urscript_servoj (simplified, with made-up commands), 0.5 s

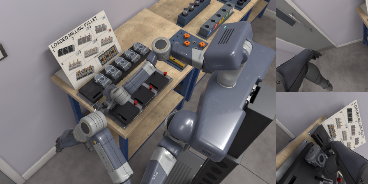R joints -14 83 -107 64 52 -87 84, 524 60 50, -3 -34 -94, 100 -8 0, 50, tips 16 15 124, 24 81 125, 6 81 125, -10 43 56, -22 42 51. L joints 87 86 -61 107 71 -97 31, 403 439 271, -13 7 -99, -93 -35 10, 96, tips 15 12 123, 21 -106 124, 4 -106 125, -13 -107 122, -28 -104 102. Torso joints 620. Base. Camera -4 662 1215, 31 -50 -81, -83 -56 3
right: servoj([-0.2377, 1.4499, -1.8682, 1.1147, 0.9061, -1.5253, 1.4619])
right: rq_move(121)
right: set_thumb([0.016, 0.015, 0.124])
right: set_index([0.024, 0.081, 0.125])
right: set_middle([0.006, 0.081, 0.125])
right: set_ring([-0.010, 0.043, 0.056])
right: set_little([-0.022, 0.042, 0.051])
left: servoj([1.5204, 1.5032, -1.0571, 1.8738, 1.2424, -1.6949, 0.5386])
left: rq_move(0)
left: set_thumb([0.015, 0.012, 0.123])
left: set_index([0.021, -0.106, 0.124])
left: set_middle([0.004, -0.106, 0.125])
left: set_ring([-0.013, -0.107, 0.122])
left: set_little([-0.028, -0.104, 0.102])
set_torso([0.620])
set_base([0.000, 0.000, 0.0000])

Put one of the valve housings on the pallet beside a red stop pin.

right: servoj([-0.2326, 1.4660, -1.8542, 1.1266, 0.9140, -1.5425, 1.4522])
right: rq_move(49)
right: set_thumb([0.016, 0.000, 0.124])
right: set_index([0.024, 0.095, 0.125])
right: set_middle([0.007, 0.096, 0.125])
right: set_ring([-0.010, 0.043, 0.060])
right: set_little([-0.021, 0.039, 0.054])
set_base([0.000, 0.000, 0.0002])
